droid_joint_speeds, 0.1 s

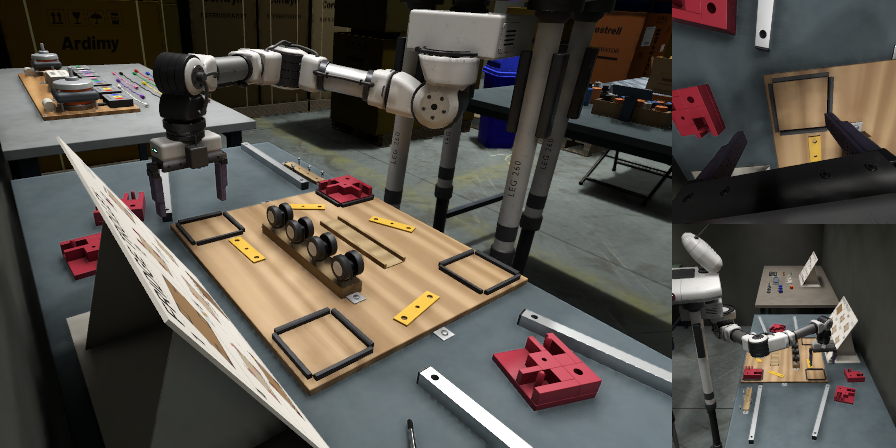R joints 74 96 -86 96 -84 94 -60, 720 -224 71, 0 0 -100, -99 12 0, 108. Torso joints 559. Base. Camera 1144 461 420, -69 -56 -45, -65 76 5

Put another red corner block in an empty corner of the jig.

[0.00, 0.00, 0.00, 0.00, 0.00, 0.00, -0.01, 0.01, 0.000, 0.078, -0.032, 0.07]
